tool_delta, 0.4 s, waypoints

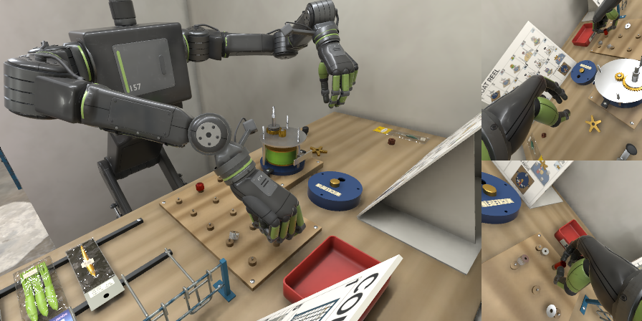R 40 375 376, 1 100 0, 88 -1 -48, 3, tips 18 33 106, 18 59 108, 6 44 71, -10 40 62, -21 39 56. L 219 236 708, 1 100 1, -29 -1 96, 20, tips 15 -29 124, 24 -64 125, 6 -64 125, -10 -40 66, -21 -39 60. Base. Camera 408, -3 49 87, 100 7 0

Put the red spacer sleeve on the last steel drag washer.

R500500484500500500497t500503499i501495498m500500495r500500496l500501497 L500500500500500500501t499500500i500500500m500500500r500500499l500500500 B500500500
